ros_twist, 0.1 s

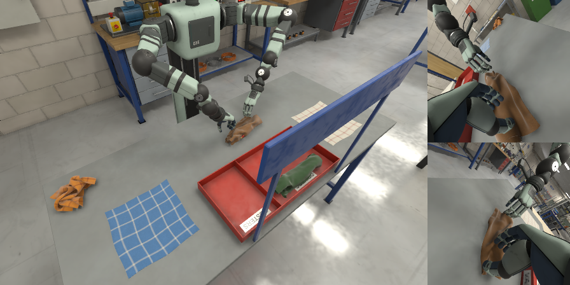R 476 -107 67, -2 -1 -100, -3 100 -1, 37, tips 13 14 104, 17 64 105, 3 64 105, -11 64 102. L 438 71 62, -1 1 -100, -40 92 1, 36, tips 13 -15 104, 18 -64 105, 4 -63 105, -10 -64 102. Base. Camera 1089 -581 770, -58 39 -72, 56 83 -1

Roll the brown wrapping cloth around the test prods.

right_twist: {linear: {x: -0.016, y: 0.015, z: -0.007}, angular: {x: 0.04, y: -0.02, z: 0.56}}
right_gripper: {position: 0.037}
right_thumb: {thumb_x: 0.000, thumb_y: 0.000, thumb_z: 0.000}
right_index: {index_x: 0.000, index_y: 0.000, index_z: 0.000}
right_middle: {middle_x: 0.000, middle_y: 0.000, middle_z: 0.000}
right_ring: {ring_x: 0.000, ring_y: 0.000, ring_z: 0.000}
left_twist: {linear: {x: -0.034, y: -0.002, z: -0.023}, angular: {x: 0.02, y: -0.05, z: -0.52}}
left_gripper: {position: 0.036}
left_thumb: {thumb_x: 0.000, thumb_y: 0.000, thumb_z: 0.000}
left_index: {index_x: 0.000, index_y: 0.000, index_z: 0.000}
left_middle: {middle_x: 0.000, middle_y: 0.000, middle_z: 0.000}
left_ring: {ring_x: 0.000, ring_y: 0.000, ring_z: 0.000}
cmd_vel: {linear: {x: 0.000, y: 0.000}, angular: {z: 0.00}}
